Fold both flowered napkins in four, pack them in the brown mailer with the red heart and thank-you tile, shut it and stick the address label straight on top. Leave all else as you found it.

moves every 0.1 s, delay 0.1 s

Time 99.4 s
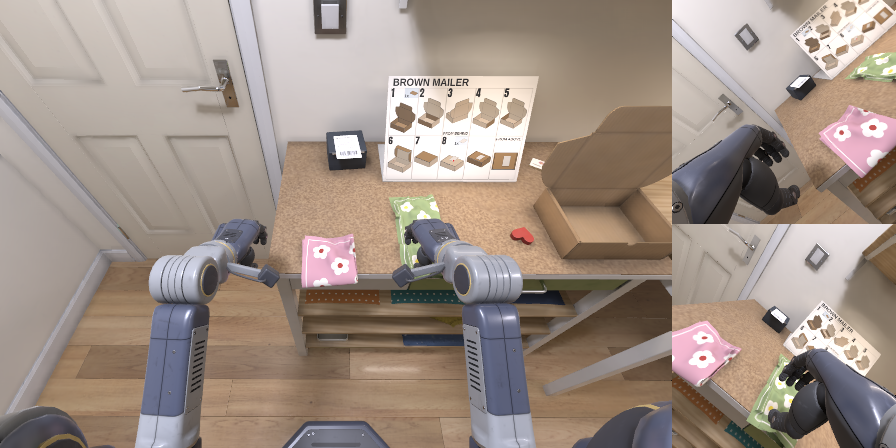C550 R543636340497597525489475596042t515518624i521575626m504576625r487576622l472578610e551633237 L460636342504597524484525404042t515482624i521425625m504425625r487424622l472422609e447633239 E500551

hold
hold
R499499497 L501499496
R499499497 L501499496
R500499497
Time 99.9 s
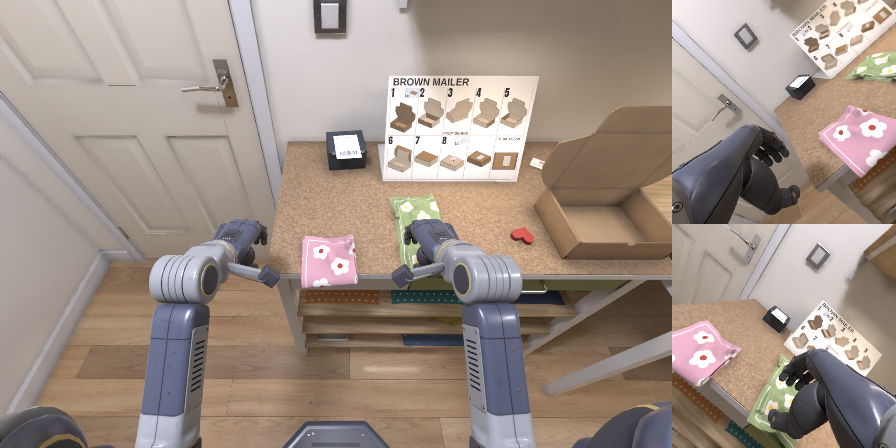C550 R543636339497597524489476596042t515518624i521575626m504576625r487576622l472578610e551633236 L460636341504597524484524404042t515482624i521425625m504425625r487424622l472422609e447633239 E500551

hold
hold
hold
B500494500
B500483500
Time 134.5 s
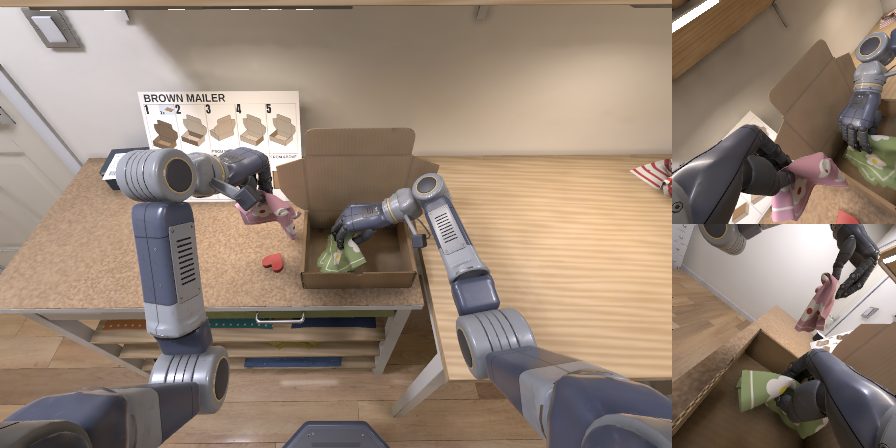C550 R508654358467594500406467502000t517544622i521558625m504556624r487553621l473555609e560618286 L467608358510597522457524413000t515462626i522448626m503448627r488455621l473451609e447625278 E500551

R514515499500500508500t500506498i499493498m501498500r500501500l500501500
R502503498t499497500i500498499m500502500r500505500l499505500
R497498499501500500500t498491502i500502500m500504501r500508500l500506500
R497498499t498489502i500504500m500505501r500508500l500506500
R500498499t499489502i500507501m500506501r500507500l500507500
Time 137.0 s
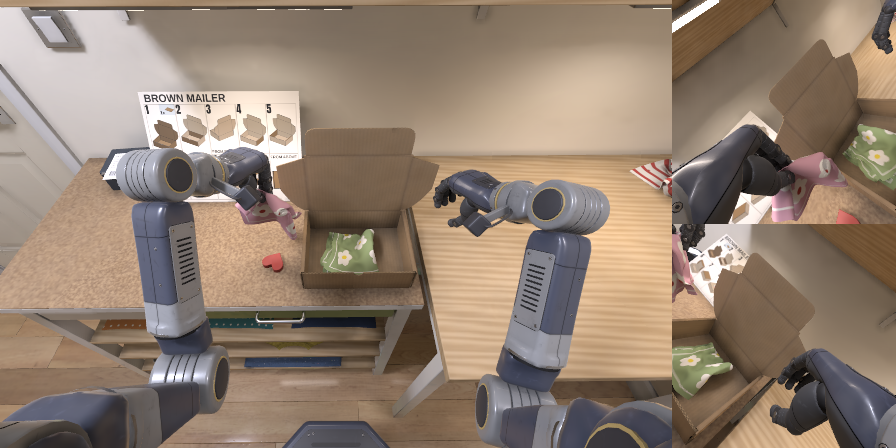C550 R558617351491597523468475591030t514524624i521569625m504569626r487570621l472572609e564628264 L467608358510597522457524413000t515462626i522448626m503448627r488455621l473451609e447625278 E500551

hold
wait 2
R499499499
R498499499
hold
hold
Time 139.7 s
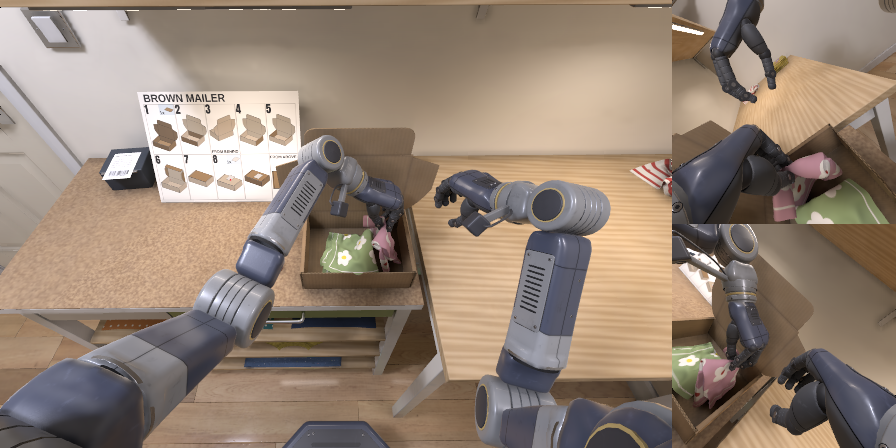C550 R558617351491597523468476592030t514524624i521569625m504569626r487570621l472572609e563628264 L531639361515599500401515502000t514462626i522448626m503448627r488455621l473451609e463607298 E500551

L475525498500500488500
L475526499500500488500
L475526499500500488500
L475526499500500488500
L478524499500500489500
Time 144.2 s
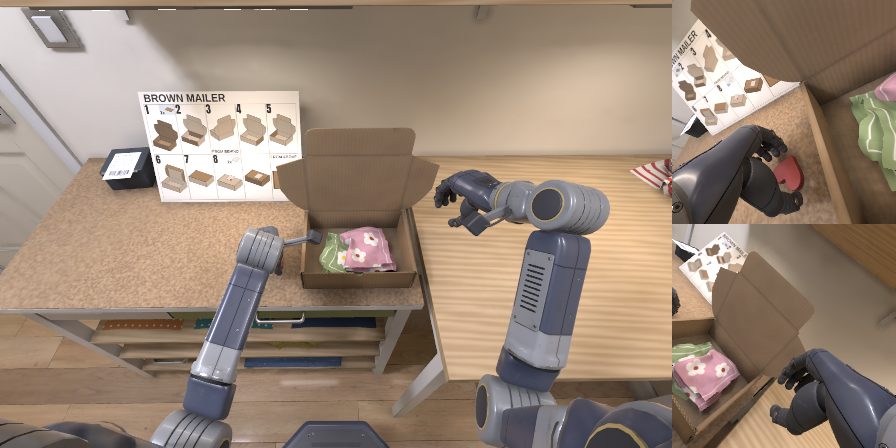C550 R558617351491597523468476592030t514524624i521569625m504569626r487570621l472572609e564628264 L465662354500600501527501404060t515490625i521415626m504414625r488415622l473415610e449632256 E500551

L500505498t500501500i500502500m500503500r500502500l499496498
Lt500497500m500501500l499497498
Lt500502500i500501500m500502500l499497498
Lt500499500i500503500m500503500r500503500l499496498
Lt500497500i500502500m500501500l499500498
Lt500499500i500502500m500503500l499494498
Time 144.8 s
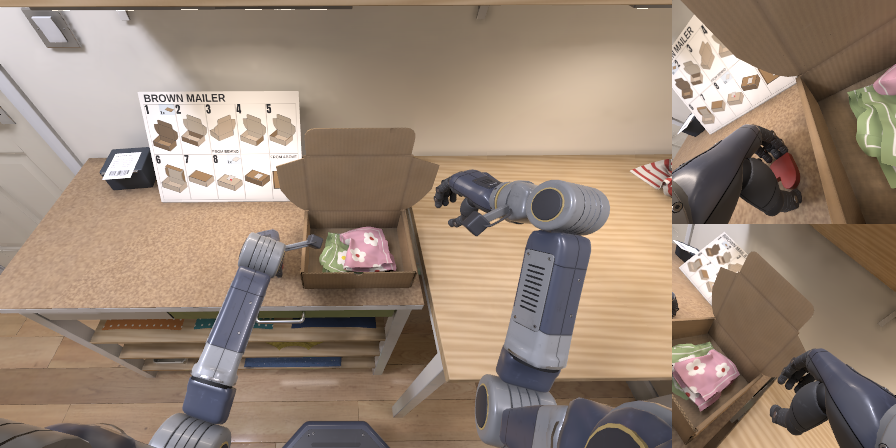C550 R558617351491597523468476592030t514524624i521569625m504569626r487570621l472572609e564628264 L465665354500600501527501404053t515487625i521419626m504418625r488418622l473418611e448632255 E500551

Lt500497500i500502500m500501500l500501498
Lt500497500i500504500m500504500r500504500l500499499
Lt500496500i500505500m500505500r500505500l500509500
Lt500496500i500505500m500505500r500505500l500505500
Lt500499500i500501500m499500500r500505500l500506500
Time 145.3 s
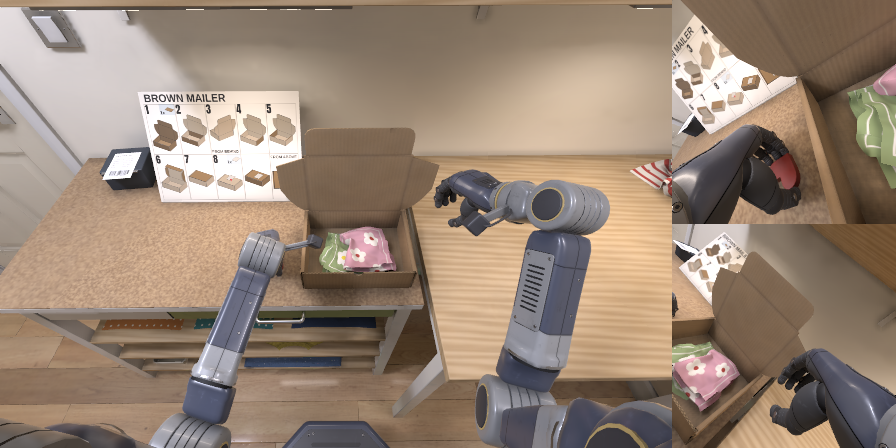C550 R558617351491597523468476592030t514524624i521569625m504569626r487570621l472572609e564628264 L465665354500600501527501404047t515484625i521422626m504422625r488423622l472418609e448632255 E500551

Lt500494499i500502499m500500499l500504500
Lt501489498i500504499m500501499
Lt501487498i500506499m500503499
hold
Lt500488498i500507499
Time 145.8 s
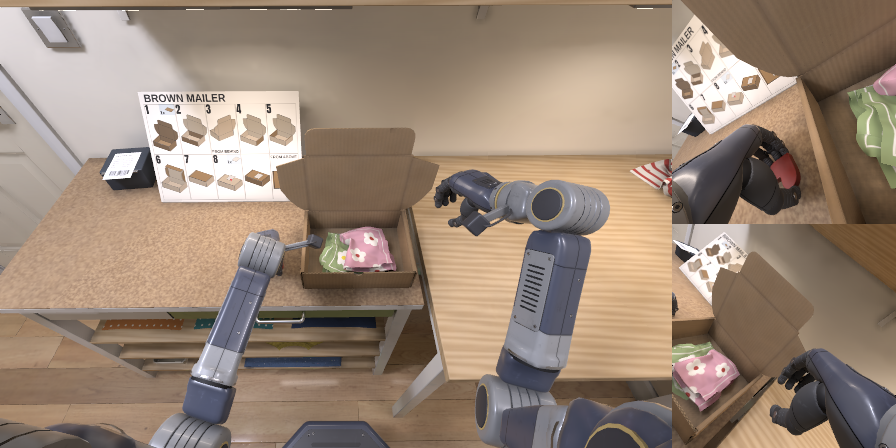C550 R558617351491597523468476592030t514524624i521569625m504569626r487570621l472572609e564628264 L465665354500600501527501404046t516483624i521423625m504422625r487425622l472425609e448632255 E500551

L499494499
L499487499
L500478499r500503499
L500470499500501500500
L501462500500507500500
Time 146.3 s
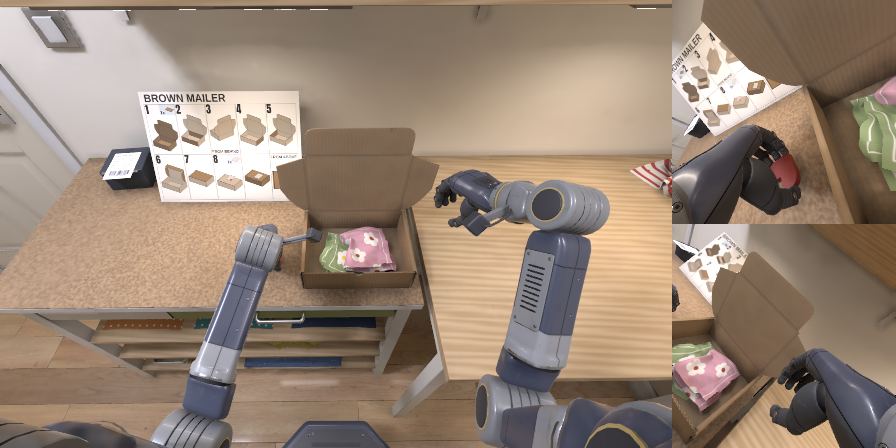C550 R558617351491597523468476592030t514524624i521569625m504569626r487570621l472572609e564628264 L465658354500600501527501404045t516483624i521423625m504422625r487426622l472426609e449632256 E500551

L504457500500512500500
L513459501500514501500
L524465504500514500500
L535477506499514500500t499488499r501502500
L542489507499515500500
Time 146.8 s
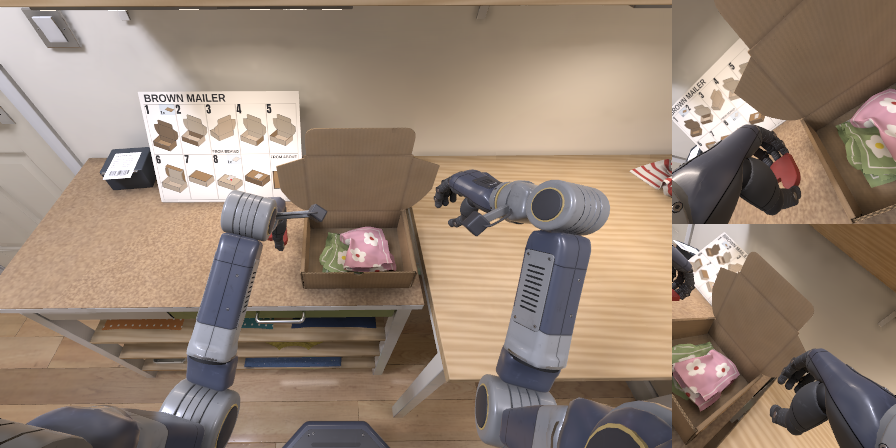C550 R558617351491597523468476592030t514524624i521569625m504569626r487570621l472572609e564628264 L473637356500600502504502400045t516483624i521423625m504422625r487426622l472426609e451630266 E500551

L545499507500515500500
L543507506501514500500
L535520505500514500500
L526532504500514499500
L518540502501514499500
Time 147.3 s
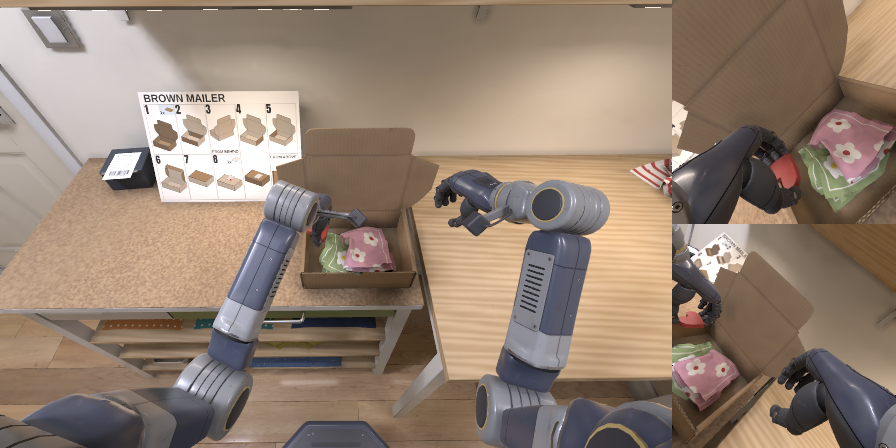C550 R558617351491597523468476592030t514524624i521569625m504569626r487570621l472572609e563628264 L495642359499600501476500403045t515483625i521423625m504422625r488425622l472426609e454627273 E500551

L511542500501513499500
L504534500500508499500
L500524499
L499515499
L499510499t499491499i500505500r500502499
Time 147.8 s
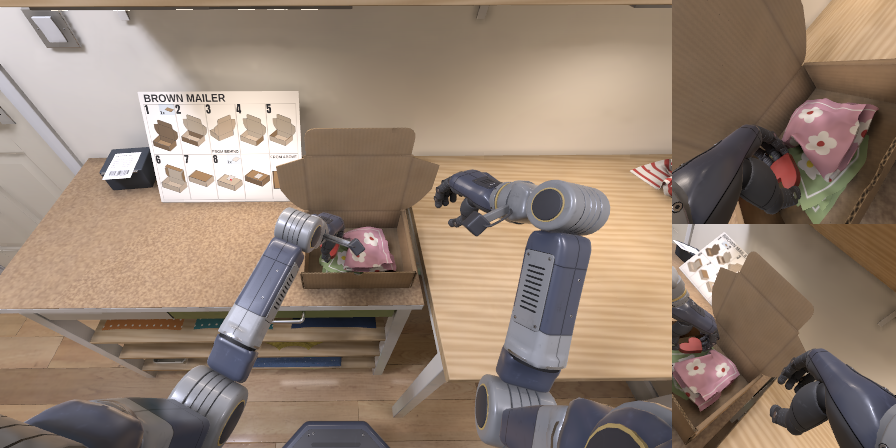C550 R558617351491597523468476592030t514524624i521569625m504569626r487570621l472572609e564628264 L499660359500600501461501408045t515483625i521423625m504422625r488425622l472426609e453628269 E500551

Lt500497500i500502500m500501500r500501500
Lt500501500i500499500m500499500r500499500l500499500
L499499499t500502500i500498500m500498500r500497500l500497500
Lt500503500i500496500m500496500r500496500l500496500
Lt500503500i500496500m500496500r500496500l500496500
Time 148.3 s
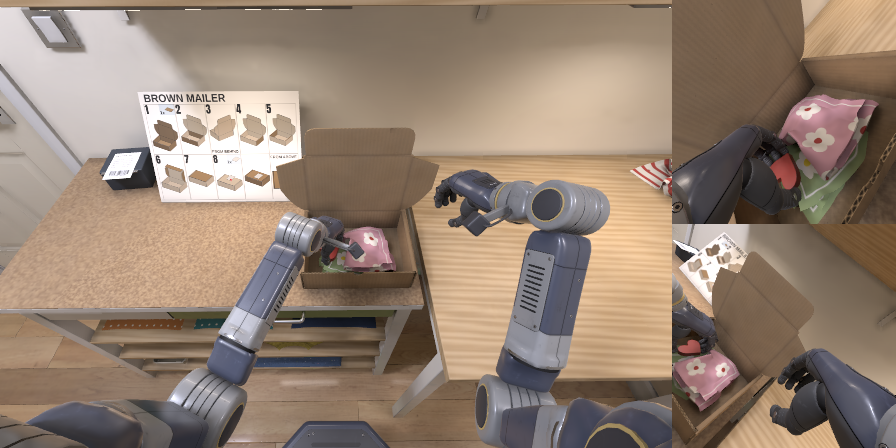C550 R558617351491597523468476592030t514524624i521569625m504569626r487570621l472572609e563628264 L499662359500600501462501408049t515485625i521421625m504421625r488423622l472424609e453629268 E500551

Lt500504500i500498500m500498500r500495500l500494500
Lt500502499l500494500
Lt500503499i500498500m500498500r500495500
Lr500497500l500496500
hold
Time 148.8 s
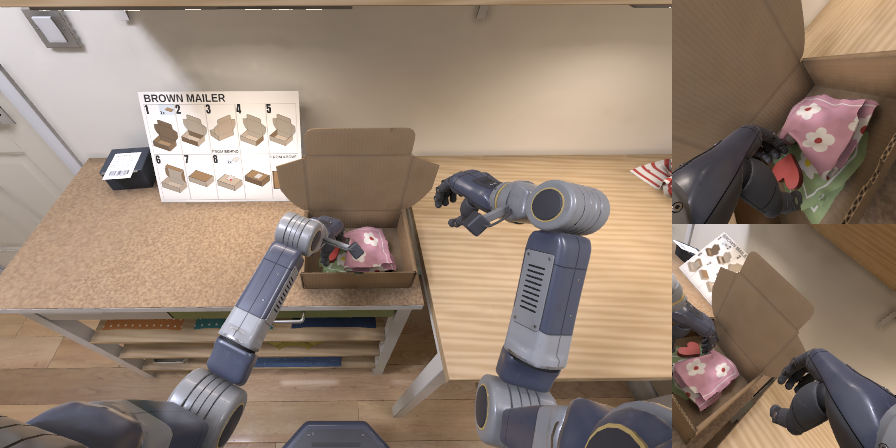C550 R558617351491597523468476592030t514524624i521569625m504569626r487570621l472572609e563628264 L499662359500600501462501408056t515489624i521418625m504418625r488417622l472416609e453629268 E500551

hold
L500498499
L500491499
L500481499
L499466499
L499455498
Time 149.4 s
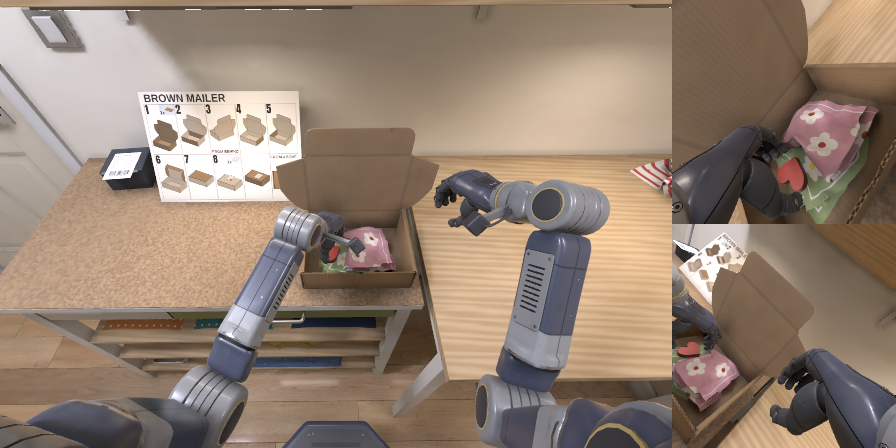C550 R558617351491597523468476592030t514524624i521569625m504569626r487570621l472572609e563628264 L499656359500600501462501408059t515490624i521417625m504416625r488416622l472414610e453628269 E500551

L497453494501498500500
L493457489502496500500
L486463484502495499500
L480467480502495499500
L476471477502494499500
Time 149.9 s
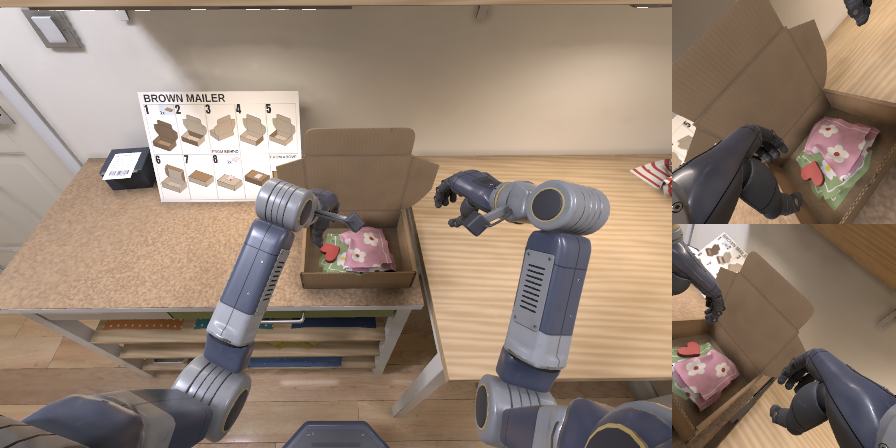C550 R558617351491597523468476592030t514524624i521569625m504569626r487570621l472572609e563628264 L495633354501600504467504406059t515490624i521417625m504416625r488416622l472414610e454627273 E500551

L476475477502495500500
L485486485501497500500
L495496495
hold
hold
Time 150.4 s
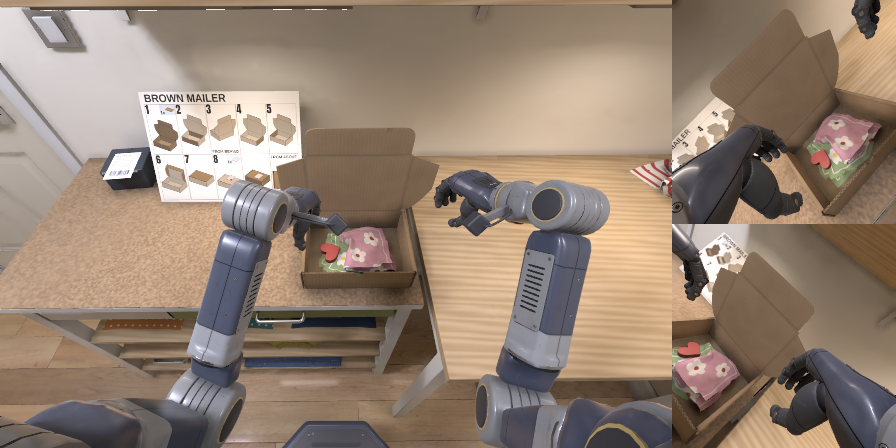C550 R558617351491597523468476592030t514524624i521569625m504569626r487570621l472572609e564628264 L487624347502600507473507404059t515490624i521417625m504416625r488416622l472414610e452628269 E500551

hold
hold
L499499498
L498499498
hold
hold
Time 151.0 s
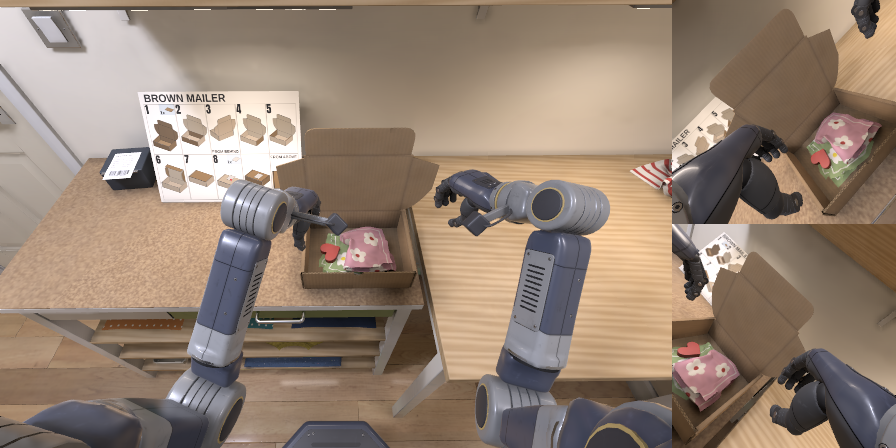C550 R558617351491597523468476592030t514524624i521569625m504569626r487570621l472572609e564628264 L487624347502600507473507404059t515490624i521417625m504416625r488416622l472414610e452628269 E500551

hold
L500499499
L500497501501500500500
L500493504502500499500
L499489506504501498500
L498484509505501497500e493497510
L498479511506501496500e489495514
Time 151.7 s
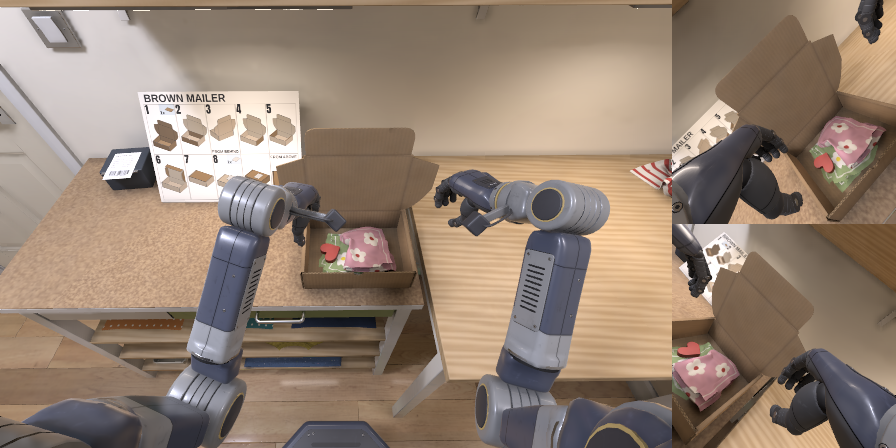C550 R558617351491597523468476592030t514524624i521569625m504569626r487570621l472572609e563628264 L487622349503599510473510404059t515490624i521417625m504416625r488416622l472414610e452628271 E500551

L497475513507502496500e489494515
L495472514508502496500e487493516
L493469515509502496500e483491517
Re504499500 L491467514510502497500e479490517
L489466513511503497500e475489517
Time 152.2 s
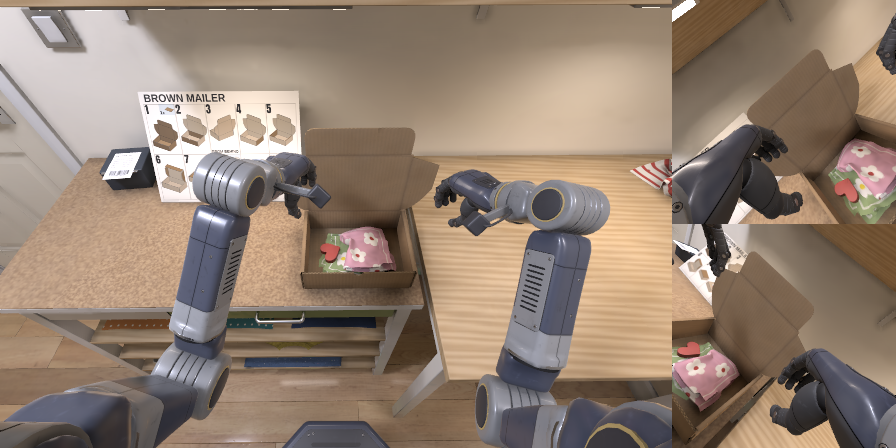C550 R558617351491597523468476592030t514524624i521569625m504569626r487570621l472572609e563628264 L485608358511597523471525408059t515490624i521417625m504416625r488416622l472414610e445624279 E500551

L487466512511503498500e471487516
L484467510510503499500e467484514
L482470507509503500500e463482511
L480474504508503501500e459481507
L478479502506503503500e457479502
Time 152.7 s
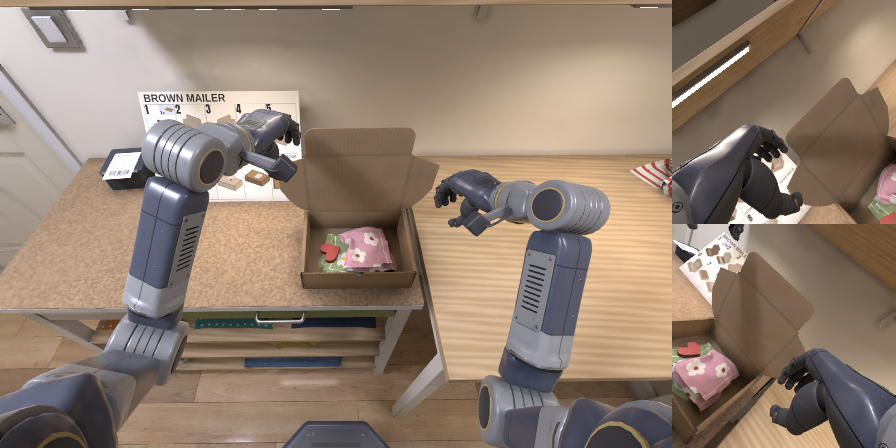C550 R558617351491597523468476591030t514524624i521569625m504569626r487570621l472572609e565628264 L478589365515590540467543416059t515490624i521417625m504416625r488416622l472414610e429616288 E500551

L475485499504503504500e455477497
L473491496503502504500e453476491
L471498494500501504500e453474485
L468504492498500504500e454472479
L465510489496499504500e457472473
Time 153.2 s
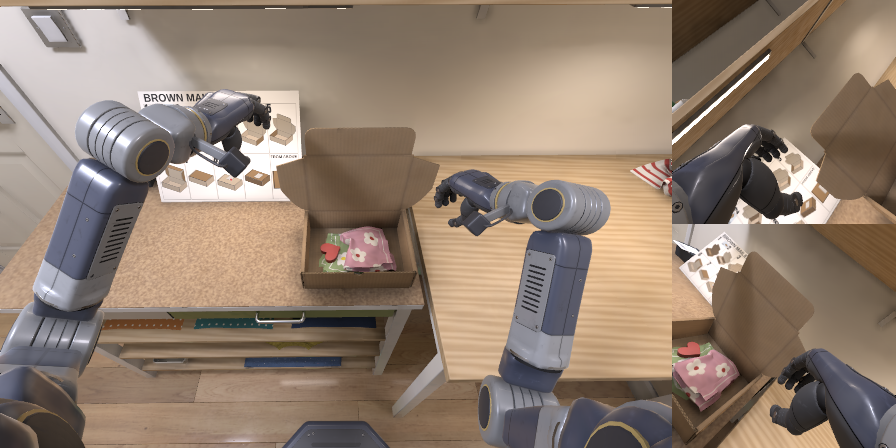C550 R558617351491597523468476592030t514524624i521569625m504569626r487570621l472572609e565628264 L464583365511588546460546421059t515490624i521417625m504416625r488416622l472414610e403603285 E500551

L463515486493498504500e460471469
L462518483491497503500e465470466
L461522480490496502500e469470462
L461524478490494501500e474472460
L461524475489493500500e480473460
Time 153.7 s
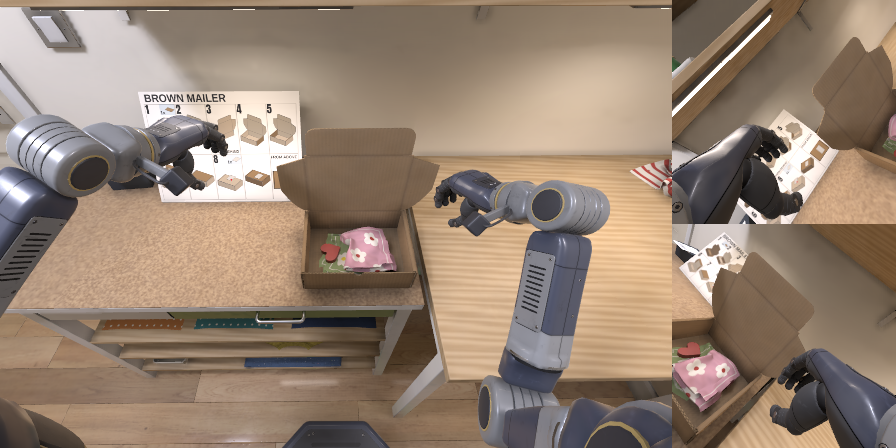C550 R558617351491597523468476592030t514524624i521569625m504569626r487570621l472572609e565628264 L443592357503594534461532414059t515490624i521417625m504416625r488416622l472414610e382587267 E500551

L463523473488492499500e484474461
L465523472489492498500e489475463
L468521472490492497500e493477465
L471519473490491497500e495478468
L475517474491491497500e498481473
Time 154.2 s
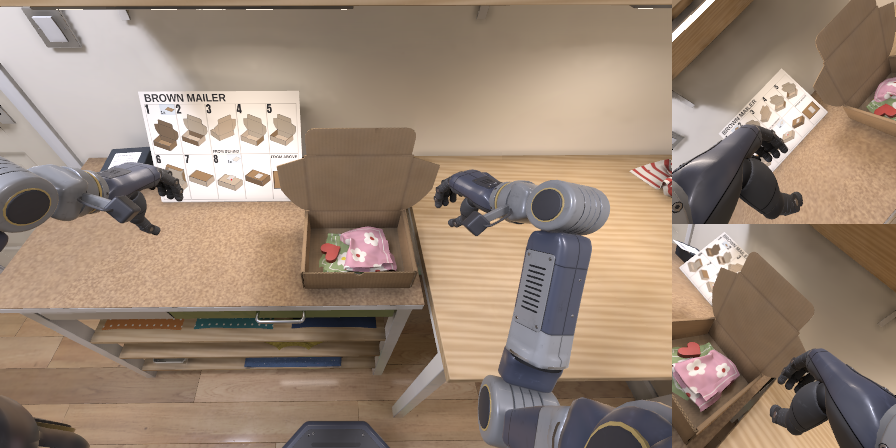C550 R558617351491597523468476592030t514524624i521569625m504569626r487570621l472572609e565628264 L422606343502599514476514404059t515490624i521417625m504416625r488416622l472414610e374574245 E500551

L479514476493492497500e500484476
L484511479494494497500e501486481
L488508482495495498500e501489484
L491505487497496499500e501491489
L495503492498497499500
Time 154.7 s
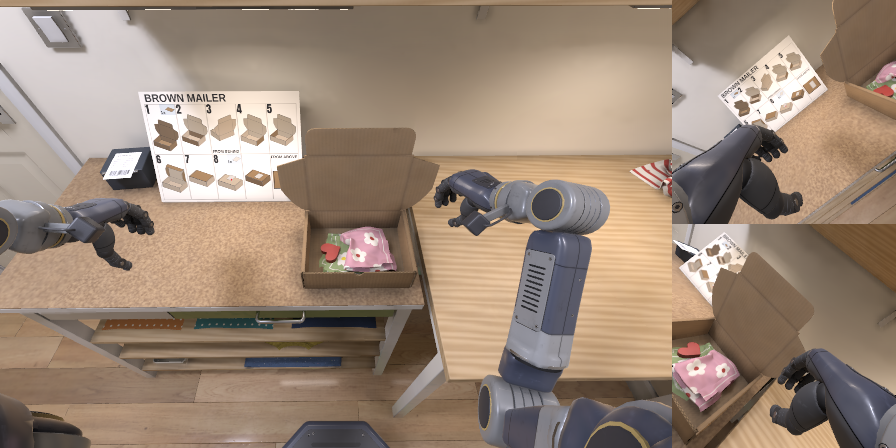C550 R558617351491597523468476592030t514524624i521569625m504569626r487570621l472572609e565628264 L411614331506600501490502401059t515490624i521417625m504416625r488416622l472414610e373565232 E500551

L499501496
hold
hold
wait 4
L502499499
hold
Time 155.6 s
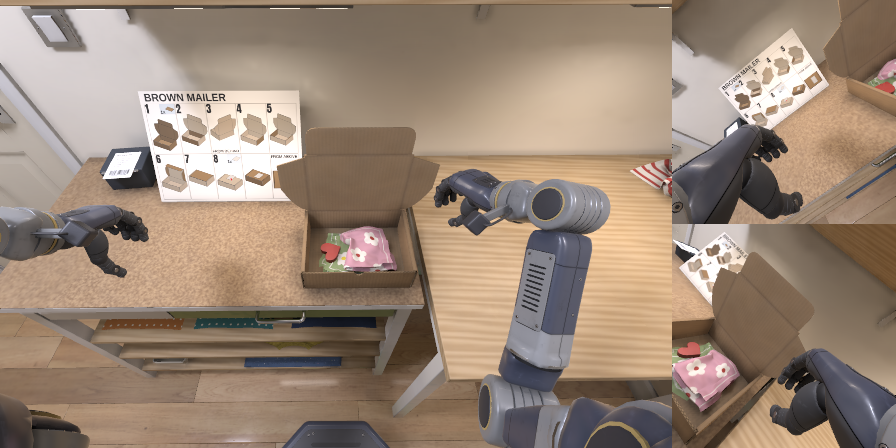C550 R558617351491597523468476592030t514524624i521569625m504569626r487570621l472572609e565628264 L410614329507600500492500400059t515490624i521417625m504416625r488416622l472414610e373564230 E500551

L501499499
hold
R501501499 L500500499
R501506499e500505500 L501506499e500505502
R501514499e500514500 L501514499e500514502
R500521499e500520500 L501520499e500521502
